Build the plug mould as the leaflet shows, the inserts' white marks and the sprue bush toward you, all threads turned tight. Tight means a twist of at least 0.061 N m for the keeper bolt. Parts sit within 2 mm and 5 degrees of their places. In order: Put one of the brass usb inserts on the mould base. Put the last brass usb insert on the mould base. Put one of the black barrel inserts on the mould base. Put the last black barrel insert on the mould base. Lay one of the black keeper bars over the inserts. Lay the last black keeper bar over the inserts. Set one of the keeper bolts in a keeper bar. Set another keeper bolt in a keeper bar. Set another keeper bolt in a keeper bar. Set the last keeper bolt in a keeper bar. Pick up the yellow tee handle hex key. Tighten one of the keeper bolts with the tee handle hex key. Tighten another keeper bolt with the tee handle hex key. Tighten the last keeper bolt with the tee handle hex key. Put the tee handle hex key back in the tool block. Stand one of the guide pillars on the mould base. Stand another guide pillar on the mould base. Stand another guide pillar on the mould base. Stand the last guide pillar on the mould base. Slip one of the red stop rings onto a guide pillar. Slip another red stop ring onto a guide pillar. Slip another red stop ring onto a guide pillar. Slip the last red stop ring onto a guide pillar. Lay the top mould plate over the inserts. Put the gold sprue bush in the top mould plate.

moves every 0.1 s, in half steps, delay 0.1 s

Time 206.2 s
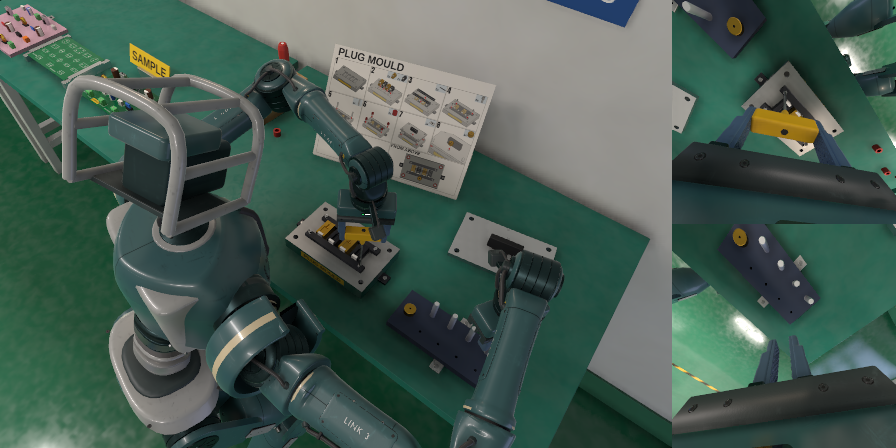C552 R568690337500600500593500536016e534660275 L516697400499600507400498505075e472645456

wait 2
L500510498
L500516498
L502522498
L502528498498504502500
L502528498498522500500
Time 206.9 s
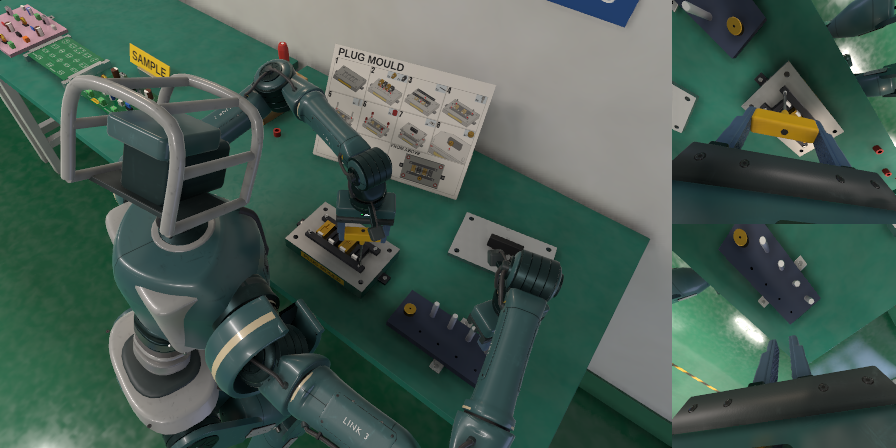C552 R568689337500600500593500536016e534660275 L516698400499600506400499505075e472645456

L502528498498542500500
L504528500498550500500
L504528500498552500500e501518510
L504528498498552500500
L504528498498552500500
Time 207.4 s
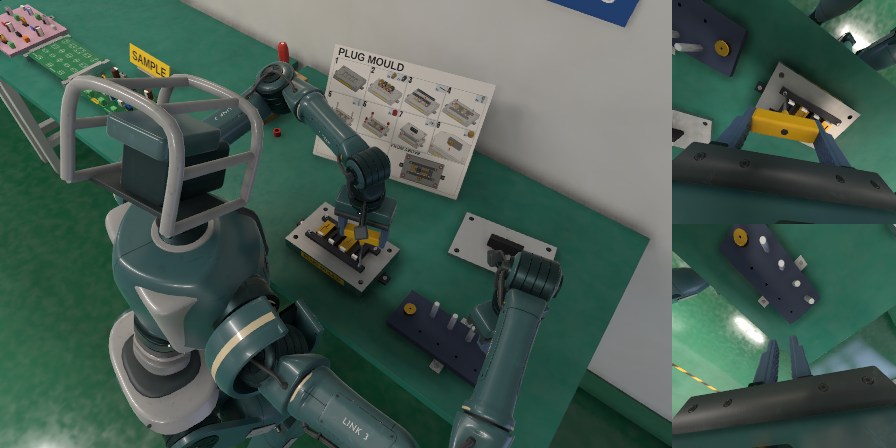C552 R568690337500600500593500536016e534660275 L516698400501600505410499544075e472647457

L504528498498552500500
L504526498498554500500
L502526498498554500500
L502526498498552500500
L502526498498552500500
